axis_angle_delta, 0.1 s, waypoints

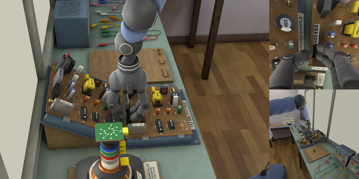R 755 155 833, 0 0 -100, -96 -28 0, 6, tips 0 -14 175, 15 16 177, -15 15 177. Base. Camera 624 946 1591, 11 -76 -64, -99 -16 3

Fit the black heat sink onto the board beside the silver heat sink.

position: 0.0 0.0 -0.2; rotation: 0.05 0.01 1.00 0.7; gripper: 1.3; thumb: 0.0 -0.4 0.0; index: 0.0 0.3 0.0; middle: 0.0 0.3 0.0
base: 0.0 0.0 0.0
